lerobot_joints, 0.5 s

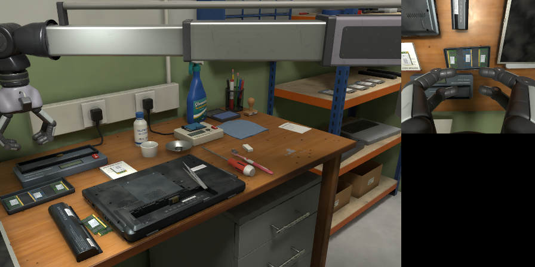R joints -3 254 261 0 -90 -43, 1044 48 140, 0 0 -100, 70 71 0, 35, tips 18 -26 131, 18 25 130, -18 26 131, -18 -25 131. Torso joints 806. Camera 554 769 463, 10 -93 -36, -99 -10 -1
{"j1.pos": -2.7, "j2.pos": 254.0, "j3.pos": 261.3, "j4.pos": 0.1, "j5.pos": -90.0, "j6.pos": -42.7, "grip.pos": 27, "thumb_x.pos": 18.4, "thumb_y.pos": -25.9, "thumb_z.pos": 130.9, "index_x.pos": 18.4, "index_y.pos": 24.7, "index_z.pos": 130.1, "middle_x.pos": -18.4, "middle_y.pos": 25.6, "middle_z.pos": 131.0, "ring_x.pos": -18.4, "ring_y.pos": -25.2, "ring_z.pos": 130.7, "t1.pos": 806.4}

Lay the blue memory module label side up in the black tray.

{"done": true}
